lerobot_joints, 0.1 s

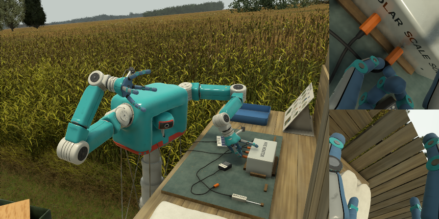R joints 32 78 53 137 -94 89 -61, 316 -373 498, 97 23 -7, 24 -95 18, 126, tips 0 -73 123, 72 0 123, 0 72 123, -72 0 123. L joints 86 45 -86 115 -124 86 109, 486 158 63, 50 16 -85, 81 26 53, 67, tips 0 98 106, 8 0 123, 0 17 79, -6 0 122. Torso joints 450. Base. Camera 1024 -1123 783, -60 73 -33, 77 63 0
{"right_j1.pos": 32.2, "right_j2.pos": 77.7, "right_j3.pos": 52.5, "right_j4.pos": 137.3, "right_j5.pos": -94.5, "right_j6.pos": 88.8, "right_j7.pos": -61.3, "right_grip.pos": 100, "right_thumb_x.pos": 0.0, "right_thumb_y.pos": -72.6, "right_thumb_z.pos": 123.2, "right_index_x.pos": 72.4, "right_index_y.pos": 0.0, "right_index_z.pos": 123.3, "right_middle_x.pos": 0.0, "right_middle_y.pos": 72.4, "right_middle_z.pos": 123.3, "right_ring_x.pos": -72.4, "right_ring_y.pos": 0.0, "right_ring_z.pos": 123.3, "left_j1.pos": 85.7, "left_j2.pos": 45.5, "left_j3.pos": -86.0, "left_j4.pos": 115.1, "left_j5.pos": -123.7, "left_j6.pos": 85.9, "left_j7.pos": 109.4, "left_grip.pos": 53, "left_thumb_x.pos": 0.0, "left_thumb_y.pos": 98.0, "left_thumb_z.pos": 105.6, "left_index_x.pos": 8.1, "left_index_y.pos": 0.0, "left_index_z.pos": 123.0, "left_middle_x.pos": 0.0, "left_middle_y.pos": 17.2, "left_middle_z.pos": 79.4, "left_ring_x.pos": -6.4, "left_ring_y.pos": 0.0, "left_ring_z.pos": 122.5, "t1.pos": 449.6, "forward.pos": 0.0, "left.pos": 0.0, "turn_left.pos": 0.0}

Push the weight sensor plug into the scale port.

{"right_j1.pos": 32.2, "right_j2.pos": 77.7, "right_j3.pos": 52.5, "right_j4.pos": 137.3, "right_j5.pos": -94.5, "right_j6.pos": 88.8, "right_j7.pos": -61.3, "right_grip.pos": 100, "right_thumb_x.pos": 0.0, "right_thumb_y.pos": -72.5, "right_thumb_z.pos": 123.2, "right_index_x.pos": 72.3, "right_index_y.pos": 0.0, "right_index_z.pos": 123.3, "right_middle_x.pos": 0.0, "right_middle_y.pos": 72.3, "right_middle_z.pos": 123.3, "right_ring_x.pos": -72.3, "right_ring_y.pos": 0.0, "right_ring_z.pos": 123.3, "left_j1.pos": 85.6, "left_j2.pos": 45.5, "left_j3.pos": -86.0, "left_j4.pos": 114.5, "left_j5.pos": -123.7, "left_j6.pos": 85.6, "left_j7.pos": 108.9, "left_grip.pos": 54, "left_thumb_x.pos": 0.0, "left_thumb_y.pos": 98.1, "left_thumb_z.pos": 105.4, "left_index_x.pos": -10.2, "left_index_y.pos": 0.0, "left_index_z.pos": 111.8, "left_middle_x.pos": 0.0, "left_middle_y.pos": 17.1, "left_middle_z.pos": 79.4, "left_ring_x.pos": 11.1, "left_ring_y.pos": 0.0, "left_ring_z.pos": 110.9, "t1.pos": 449.6, "forward.pos": -0.1, "left.pos": 0.0, "turn_left.pos": 0.0}
